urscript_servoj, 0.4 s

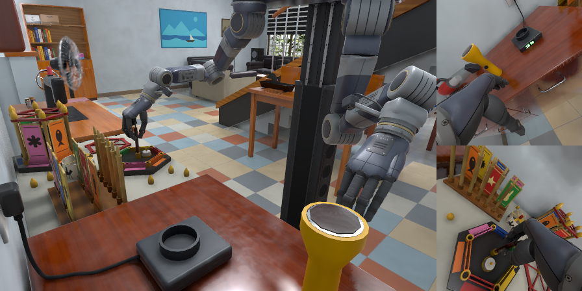R joints 89 48 -96 96 39 -51 13, 481 -359 851, 4 -1 -100, 100 0 4, 9, tips 15 33 124, 24 58 125, 6 57 125, -10 42 57, -22 41 52. L joints 28 1 22 117 27 -92 -43, 350 379 894, 0 0 -100, -100 0 0, 96, tips 15 12 123, 21 -106 124, 4 -106 125, -13 -107 122, -28 -104 102. Torso joints 621. Base. Camera 829 547 1181, -59 -72 -37, -78 63 1
servoj([1.5555, 0.8447, -1.6814, 1.6769, 0.6869, -0.8821, 0.2211]) # right
rq_move(231) # right
set_thumb([0.015, 0.033, 0.124]) # right
set_index([0.024, 0.058, 0.125]) # right
set_middle([0.006, 0.057, 0.125]) # right
set_ring([-0.010, 0.042, 0.057]) # right
set_little([-0.022, 0.041, 0.052]) # right
servoj([0.4922, 0.0250, 0.3816, 2.0440, 0.4706, -1.6138, -0.7445]) # left
rq_move(0) # left
set_thumb([0.015, 0.012, 0.123]) # left
set_index([0.021, -0.106, 0.124]) # left
set_middle([0.004, -0.106, 0.125]) # left
set_ring([-0.013, -0.107, 0.122]) # left
set_little([-0.028, -0.104, 0.102]) # left
set_torso([0.621])
set_base([0.000, 0.000, 0.0000])

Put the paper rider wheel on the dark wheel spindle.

rq_move(206) # right
set_thumb([0.015, 0.030, 0.125]) # right
set_index([0.024, 0.064, 0.126]) # right
set_middle([0.006, 0.064, 0.125]) # right
set_ring([-0.010, 0.041, 0.064]) # right
set_little([-0.021, 0.039, 0.056]) # right
set_base([0.000, 0.000, 0.0001])
